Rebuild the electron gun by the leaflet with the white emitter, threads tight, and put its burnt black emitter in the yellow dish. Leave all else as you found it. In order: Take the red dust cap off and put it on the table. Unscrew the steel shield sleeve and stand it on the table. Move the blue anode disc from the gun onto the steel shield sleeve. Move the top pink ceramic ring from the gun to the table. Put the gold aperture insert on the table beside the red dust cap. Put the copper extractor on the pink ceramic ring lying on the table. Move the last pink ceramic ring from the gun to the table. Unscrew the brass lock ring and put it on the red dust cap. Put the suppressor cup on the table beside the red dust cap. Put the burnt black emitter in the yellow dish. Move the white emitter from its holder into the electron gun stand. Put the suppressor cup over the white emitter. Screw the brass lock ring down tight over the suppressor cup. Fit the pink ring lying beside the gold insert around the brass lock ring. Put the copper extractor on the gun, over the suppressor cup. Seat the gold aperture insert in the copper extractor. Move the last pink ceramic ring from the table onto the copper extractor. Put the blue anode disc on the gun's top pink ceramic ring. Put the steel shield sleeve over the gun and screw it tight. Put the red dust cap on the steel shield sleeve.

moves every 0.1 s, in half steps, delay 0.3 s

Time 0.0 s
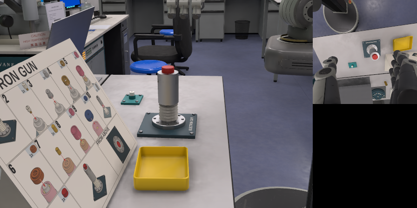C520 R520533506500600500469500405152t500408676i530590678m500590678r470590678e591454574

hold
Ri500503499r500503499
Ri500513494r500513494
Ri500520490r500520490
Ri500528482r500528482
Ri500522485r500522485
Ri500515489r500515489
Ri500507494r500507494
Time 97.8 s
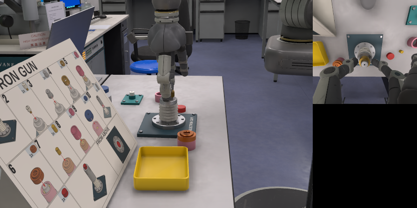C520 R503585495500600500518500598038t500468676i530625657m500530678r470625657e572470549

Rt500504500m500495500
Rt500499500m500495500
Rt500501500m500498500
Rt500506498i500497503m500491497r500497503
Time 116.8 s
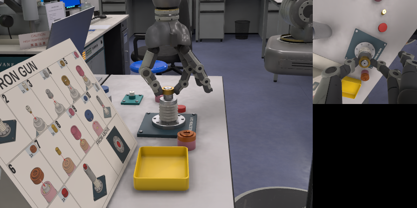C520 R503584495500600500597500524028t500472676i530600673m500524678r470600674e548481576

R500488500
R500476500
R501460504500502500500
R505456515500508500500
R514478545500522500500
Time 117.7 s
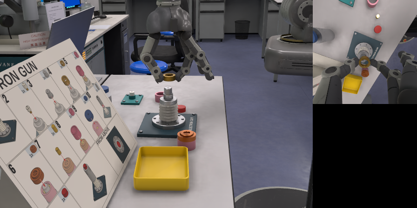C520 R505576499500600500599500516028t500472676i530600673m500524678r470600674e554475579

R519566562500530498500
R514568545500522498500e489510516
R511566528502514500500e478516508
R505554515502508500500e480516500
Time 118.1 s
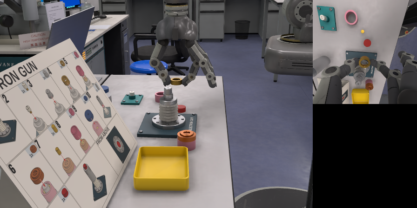C520 R510586516500600499599500487028t500472676i530600673m500524678r470600674e560469588

R503536507
R500516502
R500504500
hold
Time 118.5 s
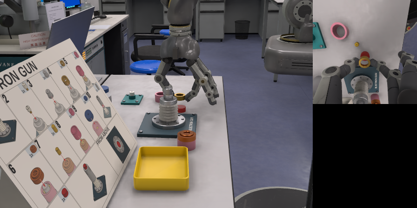C520 R512600524500600500597500474028t500472676i530600673m500524678r470600674e556472590

hold
R502504500
R502508498
R502512498
R500514500
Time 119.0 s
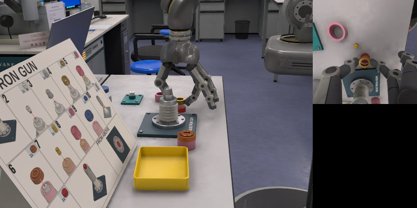C520 R512602524500600500597500474028t500472676i530600673m500524678r470600674e555473590

hold
hold
hold
hold
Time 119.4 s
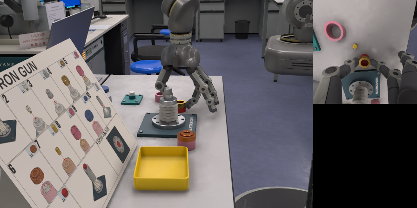C520 R513605523500600500597500474028t500472676i530600673m500524678r470600674e554474589

Rt500502499m500497499
Rt500499500m500499500
Rt500498500m500502500
R500498500t500497500m500503500
R500482500t500496500m500504500
R500462500t500496500i500502499m500505500r500502499
R499442494500504500500i500513493r500513492
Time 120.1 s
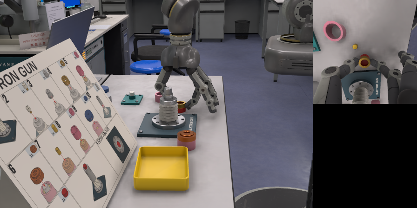C520 R513605524500600500597500474030t500471676i530600673m500525678r470600674e554474589

R495428483500510500500i500516490m500503500r500516490
R487424461500520500500i500516489r500516489
R480426442500530500500i500512490r500513490
R476436427500536498500i500509493r500509493
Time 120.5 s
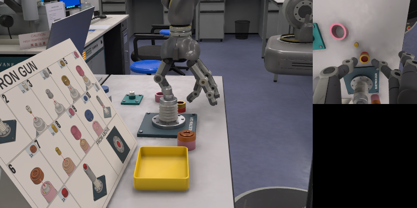C520 R513597523500600500596500473039t500467676i530604672m500530678r470603672e558471590

R474446418500540498500r500506495
R472462416500544500500i500503498
R473480420500540502500
R483510448500526502500r500501499
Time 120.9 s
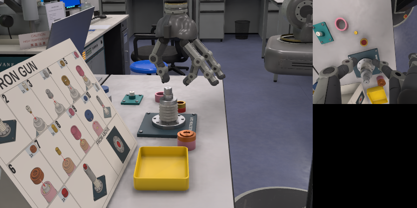C520 R509581511500600500588500453041t500466676i530622659m500531678r470622660e561469584

R492536478500512500500
R497540495
R498528500r500502498
R502514500
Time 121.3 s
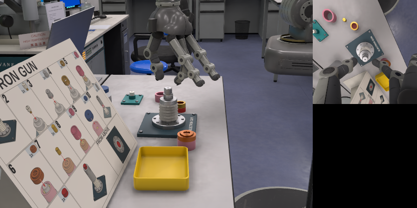C520 R503577495500600500572500430041t500466676i530625657m500531678r470623658e556474572

hold
hold
hold
Rt500504500m500496500r500502498
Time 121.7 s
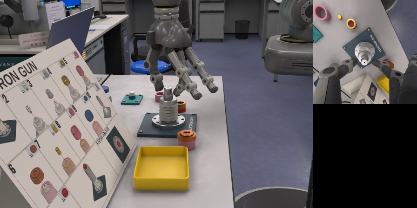C520 R503583494500600500571500429041t500466676i530625657m500531678r470623659e553477571

Rt500505500m500495500
hold
Rt500505500m500495500
Rt500505500m500495500
hold
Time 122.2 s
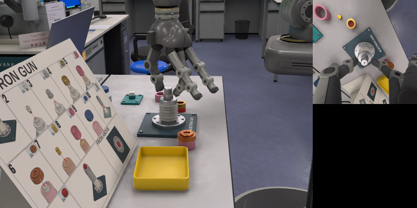C520 R503583494500600500571500429036t500469676i530625657m500528678r470622659e553477571

Rt500504500m500495500
Rt500504500m500496500
Rt500504500m500496500
Rt500504500m500495500
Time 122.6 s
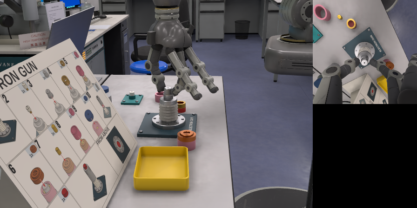C520 R503583494500600500571500429026t500474676i530625657m500523678r470622660e553477571

Rt500499500m500499500
Rt500502499i500499501m500496498r500502498
R500498500t500504498i500495504m500493497r500498502
R500488500i500492507r500494505
